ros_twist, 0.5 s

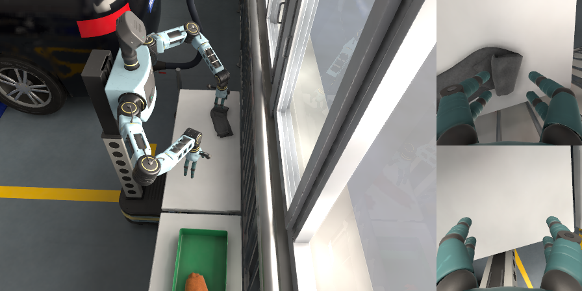R 335 -237 124, 0 0 -100, -35 -94 0, 112, tips 18 -66 131, 19 66 131, -19 66 131, -19 -66 131. L 459 267 78, 0 14 -99, 26 96 13, 59, tips 19 38 132, 19 -38 131, -19 -38 131, -19 38 131. Base. Camera 459 -1157 1462, -1 62 -79, 100 3 2

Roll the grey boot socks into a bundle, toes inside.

right_twist: {linear: {x: 0.000, y: 0.001, z: 0.000}, angular: {x: 0.00, y: 0.00, z: 0.00}}
right_gripper: {position: 0.112}
right_thumb: {thumb_x: 0.000, thumb_y: 0.000, thumb_z: 0.000}
right_index: {index_x: 0.000, index_y: 0.000, index_z: 0.000}
right_middle: {middle_x: 0.000, middle_y: 0.000, middle_z: 0.000}
right_ring: {ring_x: 0.000, ring_y: 0.000, ring_z: 0.000}
left_twist: {linear: {x: 0.012, y: 0.044, z: -0.038}, angular: {x: -0.40, y: 0.09, z: -0.25}}
left_gripper: {position: 0.061}
left_thumb: {thumb_x: 0.000, thumb_y: 0.000, thumb_z: 0.000}
left_index: {index_x: 0.000, index_y: 0.000, index_z: 0.000}
left_middle: {middle_x: 0.000, middle_y: 0.000, middle_z: 0.000}
left_ring: {ring_x: 0.000, ring_y: 0.000, ring_z: 0.000}
cmd_vel: {linear: {x: 0.000, y: 0.000}, angular: {z: 0.000}}
